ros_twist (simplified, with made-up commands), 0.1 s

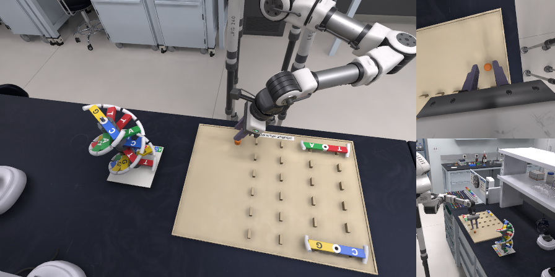R 607 -83 73, 1 -43 -90, -100 -3 0, 32. Base. Camera 1009 -79 668, -52 -14 -84, -17 98 -6

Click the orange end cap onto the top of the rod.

twist: {linear: {x: -0.001, y: 0.000, z: -0.036}, angular: {x: 0.00, y: 0.00, z: 0.00}}
gripper: {position: 0.032}
cmd_vel: {linear: {x: 0.000, y: 0.000}, angular: {z: 0.00}}
